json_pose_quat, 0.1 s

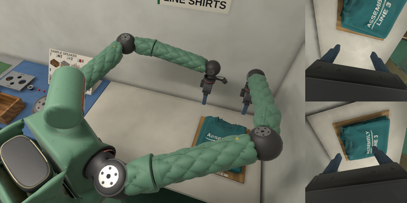R 914 -366 1103, -8 -4 -100, -91 -40 9, 93. L 824 -160 1102, -7 -4 -100, -91 -40 8, 93. Base. Camera -92 -608 2059, 50 49 -72, 70 -72 0
{"right": {"position": [0.914, -0.366, 1.103], "rotation": [0.039, 0.837, -0.545, -0.022], "gripper": 0.093}, "left": {"position": [0.824, -0.160, 1.102], "rotation": [0.037, 0.836, -0.548, -0.020], "gripper": 0.093}, "base": [0.000, 0.000, 0.000]}

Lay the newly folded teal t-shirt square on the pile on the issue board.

{"right": {"position": [0.882, -0.357, 1.123], "rotation": [0.029, 0.838, -0.544, -0.022], "gripper": 0.098}, "left": {"position": [0.787, -0.144, 1.124], "rotation": [0.028, 0.838, -0.544, -0.021], "gripper": 0.097}}
